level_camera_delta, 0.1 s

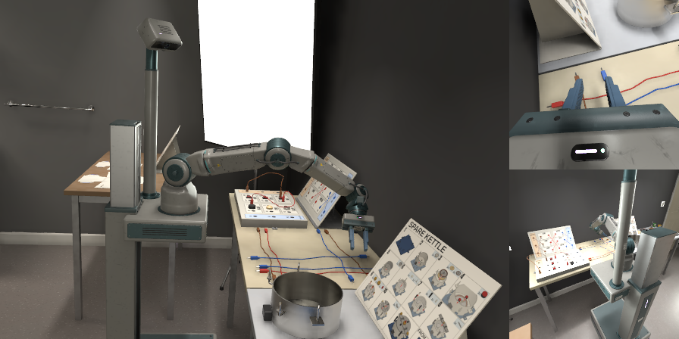R 412 584 1395, -7 64 -77, -100 -1 8, 36. Base. Camera 683, 2 23 97, 100 -7 0

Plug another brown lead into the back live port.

R530529465494476499500 B500500500
